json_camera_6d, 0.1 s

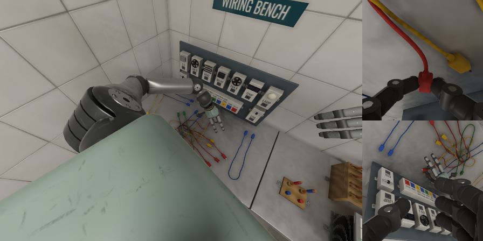R 392 11 316, -25 17 95, -96 7 -26, 27, tips 0 -23 145, 23 21 146, 0 21 146, -23 21 146. L 239 -10 810, 51 47 72, -4 -82 57, 10, tips 0 17 144, 23 -87 141, 0 -10 146, -23 -87 141. Base. Camera 1571, 0 -54 -84
{"right": {"position": [0.392, 0.011, 0.316], "rotation": [0.114, 0.983, -0.147, -0.962, 0.073, -0.262], "gripper": 0.027, "thumb": [0.000, -0.023, 0.145], "index": [0.023, 0.021, 0.146], "middle": [0.000, 0.021, 0.146], "ring": [-0.023, 0.021, 0.146]}, "left": {"position": [0.239, -0.010, 0.810], "rotation": [-0.860, 0.318, 0.399, -0.041, -0.822, 0.568], "gripper": 0.010, "thumb": [0.000, 0.017, 0.144], "index": [0.023, -0.087, 0.141], "middle": [0.000, -0.010, 0.146], "ring": [-0.023, -0.087, 0.141]}, "base": [0.000, 0.000, 0.000]}

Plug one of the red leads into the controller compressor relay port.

{"right": {"position": [0.392, 0.011, 0.316], "rotation": [0.114, 0.983, -0.147, -0.962, 0.073, -0.262], "gripper": 0.027, "thumb": [0.000, -0.023, 0.144], "index": [0.023, 0.022, 0.146], "middle": [0.000, 0.022, 0.146], "ring": [-0.023, 0.022, 0.146]}, "left": {"position": [0.239, -0.010, 0.810], "rotation": [-0.860, 0.317, 0.399, -0.040, -0.822, 0.568], "gripper": 0.000, "thumb": [0.000, 0.003, 0.138], "index": [0.023, -0.086, 0.142], "middle": [0.000, 0.014, 0.133], "ring": [-0.023, -0.081, 0.144]}, "base": [0.000, 0.000, 0.000]}
